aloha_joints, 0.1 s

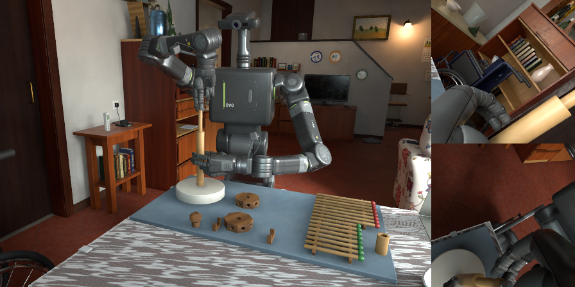R joints 119 16 -98 82 129 -110 -139, 422 -64 339, 23 12 -97, -86 -44 -26, 9, tips 15 34 125, 24 58 126, 6 58 126, -10 40 66, -21 39 59. L joints 33 22 -42 88 119 -48 10, 426 -60 168, -53 -85 1, -85 53 0, 42, tips 15 -18 124, 23 -75 125, 6 -75 125, -10 -40 66, -22 -40 59. Torso joints 272. Base. Camera 1423 279 476, -93 -27 -24, -28 96 1
[0.581, 0.393, -0.732, 1.543, 2.081, -0.833, 0.177, 0.44, 0.015, -0.018, 0.124, 0.023, -0.075, 0.125, 0.006, -0.075, 0.125, -0.010, -0.040, 0.066, -0.022, -0.040, 0.059, 2.085, 0.278, -1.703, 1.432, 2.252, -1.926, -2.419, 0.09, 0.015, 0.034, 0.125, 0.024, 0.058, 0.126, 0.006, 0.058, 0.126, -0.010, 0.040, 0.066, -0.021, 0.039, 0.059, 0.272, 0.000, 0.000, 0.000]

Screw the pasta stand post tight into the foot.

[0.581, 0.392, -0.732, 1.543, 2.082, -0.833, 0.177, 0.43, 0.016, -0.017, 0.124, 0.023, -0.075, 0.125, 0.006, -0.075, 0.125, -0.010, -0.040, 0.066, -0.022, -0.040, 0.059, 2.085, 0.280, -1.708, 1.420, 2.273, -1.909, -2.344, 0.00, 0.015, 0.039, 0.123, 0.023, 0.056, 0.125, 0.006, 0.056, 0.124, -0.010, 0.040, 0.066, -0.021, 0.039, 0.058, 0.272, 0.000, 0.000, 0.000]
